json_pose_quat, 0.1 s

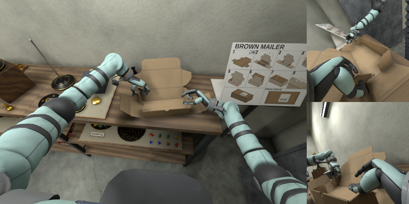R 508 -98 69, -20 95 -25, 92 27 30, 12, tips 12 22 105, 13 57 106, 5 37 62. L 522 121 49, -24 -5 -97, -19 98 0, 13, tips 14 -21 91, 14 -58 92, 5 -37 62. Base. Head 6 50. Camera 101 8 579, 59 7 -81, 10 -99 -1
{"right": {"position": [0.508, -0.098, 0.069], "rotation": [0.409, -0.396, -0.683, -0.458], "gripper": 0.012, "thumb": [0.012, 0.022, 0.105], "index": [0.013, 0.057, 0.106], "middle": [0.005, 0.037, 0.062]}, "left": {"position": [0.522, 0.121, 0.049], "rotation": [0.122, 0.096, -0.988, 0.014], "gripper": 0.013, "thumb": [0.014, -0.021, 0.091], "index": [0.014, -0.058, 0.092], "middle": [0.005, -0.037, 0.062]}, "base": [0.000, 0.000, 0.000], "head": [0.105, 0.872]}

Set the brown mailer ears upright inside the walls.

{"right": {"position": [0.506, -0.097, 0.063], "rotation": [0.409, -0.393, -0.680, -0.466], "gripper": 0.017, "thumb": [0.005, 0.017, 0.104], "index": [0.014, 0.057, 0.106], "middle": [0.005, 0.036, 0.063]}, "left": {"position": [0.522, 0.121, 0.048], "rotation": [0.121, 0.096, -0.988, 0.013], "gripper": 0.011, "thumb": [0.014, -0.024, 0.091], "index": [0.014, -0.055, 0.092], "middle": [0.005, -0.036, 0.062]}}
